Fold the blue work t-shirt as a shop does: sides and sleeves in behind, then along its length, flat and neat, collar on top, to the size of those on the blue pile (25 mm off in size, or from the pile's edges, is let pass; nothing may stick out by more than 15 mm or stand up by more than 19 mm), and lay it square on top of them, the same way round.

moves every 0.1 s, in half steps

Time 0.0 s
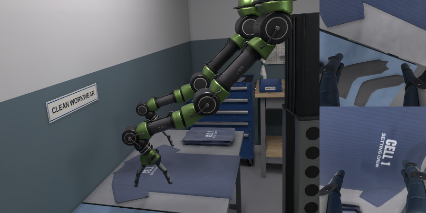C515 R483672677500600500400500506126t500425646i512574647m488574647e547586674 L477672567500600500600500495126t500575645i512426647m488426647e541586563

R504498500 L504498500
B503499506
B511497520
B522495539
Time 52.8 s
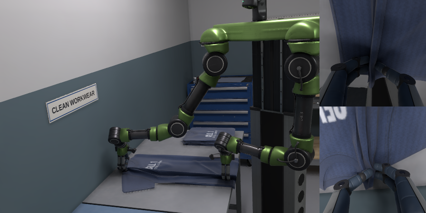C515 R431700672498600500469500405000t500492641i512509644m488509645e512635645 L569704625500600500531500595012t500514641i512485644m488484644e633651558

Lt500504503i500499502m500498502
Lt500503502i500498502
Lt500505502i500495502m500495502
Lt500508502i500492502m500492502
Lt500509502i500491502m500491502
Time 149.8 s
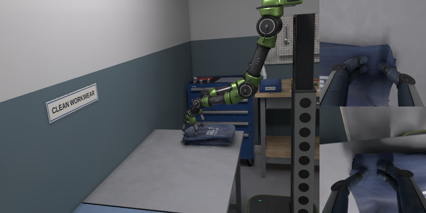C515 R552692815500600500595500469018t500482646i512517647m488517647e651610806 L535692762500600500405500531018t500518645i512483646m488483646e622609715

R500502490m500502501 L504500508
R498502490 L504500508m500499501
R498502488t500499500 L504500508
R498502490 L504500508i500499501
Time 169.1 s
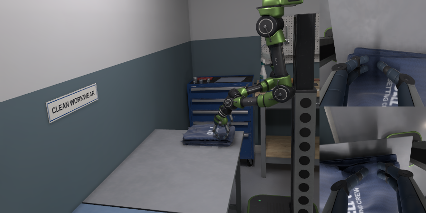C515 R602692800500600500595500469018t500482646i512517647m488517647e700613807 L584692745500600500405500531018t500518645i512483646m488484646e664613686

Rm500501500
Rm500501500
Rt500500499
R502508500 Lm500498501
hold
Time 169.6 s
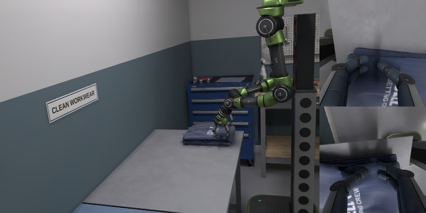C515 R602692800500600500595500469019t500481645i512517646m488517646e700613807 L584692745500600500405500531018t500518645i512483646m488483646e664613686

hold
Rt500500501 Li500500501m500498502
R502504500i500499501 L500502500
R502500500 L500498500
R502492500m500501501 L500492500
R502486500 L502486500
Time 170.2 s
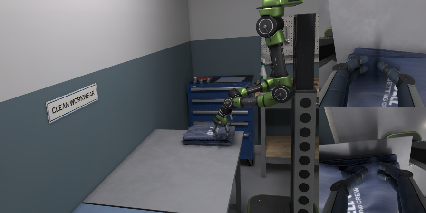C515 R602692800500600500595500469018t500481645i512517647m488517646e700613807 L584692745500600500405500531018t500518645i512483647m488483647e664613686

R502480500 L502478500m500498501
R502476500 L502474500i500500499
R502474500i500500499 L502474500
R502478500i500501500 L502478498m500500499
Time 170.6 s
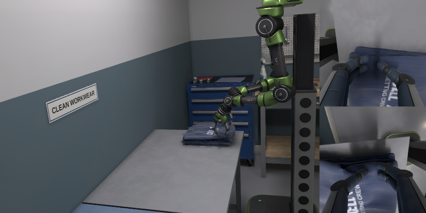C515 R602689800500600500595500469019t500481646i512517647m488518647e701613807 L584689745500600500405500531019t500518645i512483647m488482648e665613685

R502482500 L502484498m500501499
Rm500499500 L500490500
hold
R500498500
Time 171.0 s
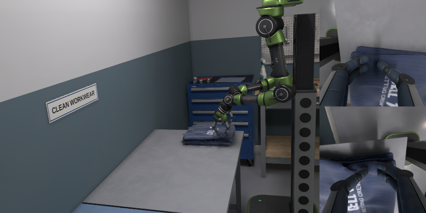C515 R602686800500600500595500469019t500481646i512517647m488517647e702612807 L584687745500600500405500531019t500518645i512483646m488482647e665612685

hold
hold
hold
R502490500 L502490498
R502482500 L502480498
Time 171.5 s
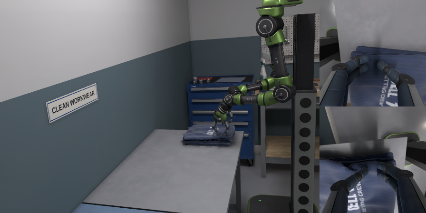C515 R602686800500600500595500469018t500481646i512517647m488517647e702612807 L584686745500600500405500531019t500518645i512483646m488482647e665612685

R502470500 L502470498
R502466498 L502464500
R502464498 L502464500
R502468498 L502468500
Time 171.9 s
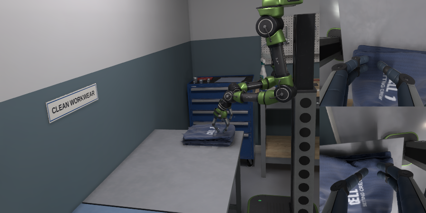C515 R602681800500600500595500469018t500481646i512517647m488517647e703612807 L584681745500600500405500531019t500518645i512483646m488482647e666612684

R500478500 L502478500
hold
hold
hold
hold
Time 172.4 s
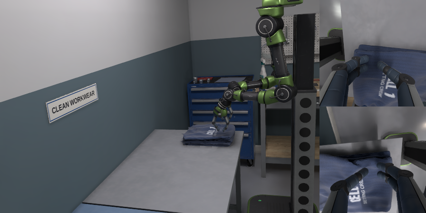C515 R602679800500600500595500469018t500481646i512517647m488517647e703612807 L584679745500600500405500531019t500518645i512483646m488482647e666612684

R484496506 L484498506
R466496512 L464496512
R442494519 L440494519
R428494525 L424492523
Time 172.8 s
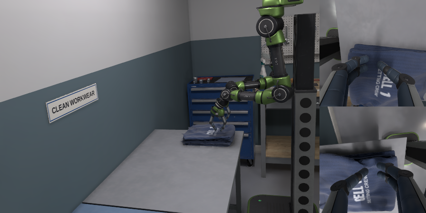C515 R596678802500600500595500469018t500481646i512517647m488517647e699613806 L578678746500600500405500531019t500518645i512483646m488482647e663613687

R412492531 L412492527
R404492535 L404492531
R400494537 L398496531
R400500537 L398500533
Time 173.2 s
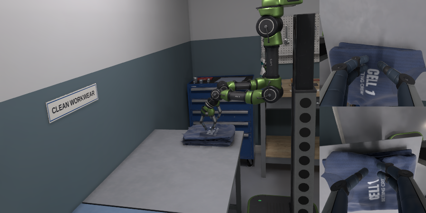C515 R581677807500600500595499469018t500481646i512517647m488517647e685615804 L562678751500600500405500531019t500518645i512483646m488482647e652615696

R404502535 L402502531
R410504533 L408504529
R422504527 L422504525
R438504523 L436502519
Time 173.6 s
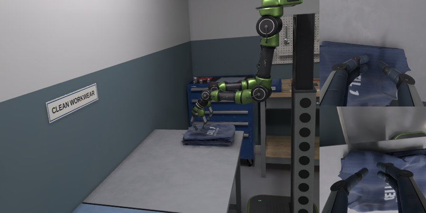C515 R568678812501600500595499469018t500481646i512517647m488517647e670614804 L549678756501600500405501531019t500518645i512483646m488482647e639614705

R460502514 L460500514
L480498506
hold
L500498500
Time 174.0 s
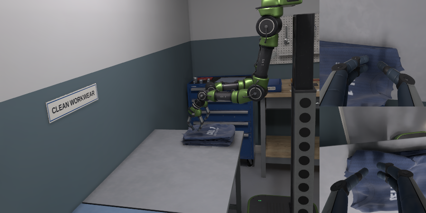C515 R562679814500600500595500469018t500481646i512517647m488517647e665613805 L544679757500600500405500531019t500518645i512483646m488482647e634613707

hold
hold
R500506500500504500500
R498514502500508500500
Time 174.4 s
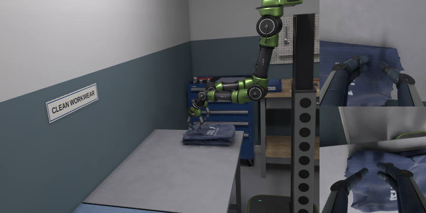C515 R562679814500600500595500468018t500481646i512517647m488517647e665613805 L544679758500600500405500531019t500518645i512483646m488482647e634613708

R496524502500514500500
R496530502500516500500
R496536502500520500500
R496538502502520502500
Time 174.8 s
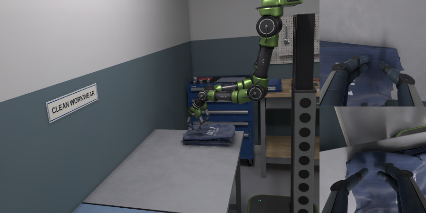C515 R561684814500600500592499460018t500481646i512517647m488517647e663613805 L544679758500600500405500531019t500518645i512483646m488482647e634613708

R496540502502516502500
R496538502
R498534502500504500500
R500528500
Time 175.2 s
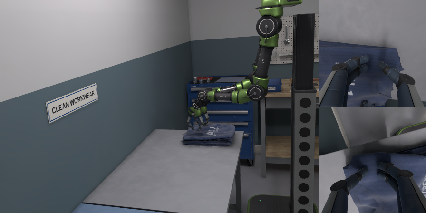C515 R560690815500600500589500455018t500481646i512517647m488517647e660612804 L544679758500600500405500531019t500518645i512483646m488482647e634613708

R502518500
hold
R500502498500498500500
R496500498500496500500m500501500
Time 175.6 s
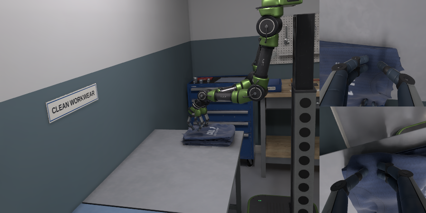C515 R560692815500600500589500455018t500481646i512517647m488517647e659612805 L544679757500600500405500531019t500518645i512483646m488482647e634613708

R492500498500494500500
R488500498500492500500
R486500498500490502500
R486500496500488502500
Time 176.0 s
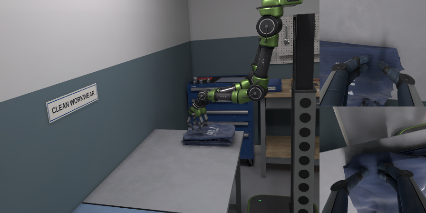C515 R558692814500600500591500459019t500482645i512518647m488518647e658612805 L544679758500600500405500531019t500518645i512483646m488482647e634613708

R486500496500488500500
R486500496500488500500i500499499
R484500496500488500500m500499499
R486500498500490502500
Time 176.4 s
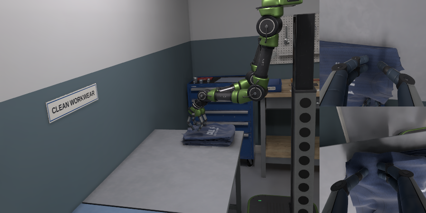C515 R556692814500600500593500464019t500482645i512517646m488518647e656611805 L544679758500600500405500531019t500518645i512483646m488482647e634613708

R488500498500492500500m500498499
R492500498500492500500m500498500
R494500498
hold
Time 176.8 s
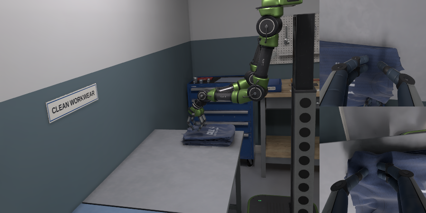C515 R555692814501600500595500469018t500482645i512517646m488518646e654611805 L544679758500600500405500531019t500518645i512483646m488482647e634613708

Ri500500501
Rt500499500
hold
Rm500498500
R500494500
R502486500
R502476500
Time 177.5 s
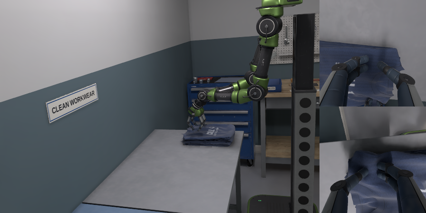C515 R554692813500600500595500469018t500482645i512517647m488517647e654611805 L544679758500600500405500531019t500518645i512483646m488482647e634613708

R502468500
R502460500m500501500
R502454500
R506454500
